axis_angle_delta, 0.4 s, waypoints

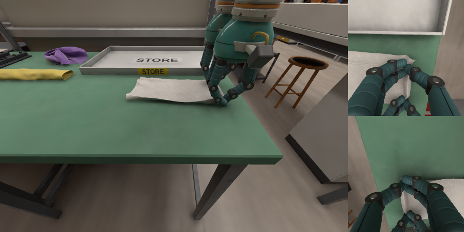R 430 -115 18, 4 0 -100, 4 100 0, 0, tips 0 -5 144, 12 0 144, -12 5 147. L 527 -119 18, -2 -1 -100, -4 -100 1, 0, tips 0 4 146, 12 -6 147, -12 -6 147. Base. Head 0 43. Camera 190 0 184, 73 0 -68, 0 -100 0

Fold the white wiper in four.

right position: -0.6 -1.4 0.8; rotation: -0.92 -0.40 0.02 3.6; thumb: 0.0 0.9 -0.5; index: 0.0 -0.4 -0.2; middle: 0.0 -1.0 -0.4
left position: -0.5 -1.3 0.9; rotation: -0.98 -0.14 -0.16 3.3; thumb: 0.0 -1.3 -0.7; index: 0.0 0.9 -0.4; middle: 0.0 1.1 -0.5
base: 0.0 0.0 0.0
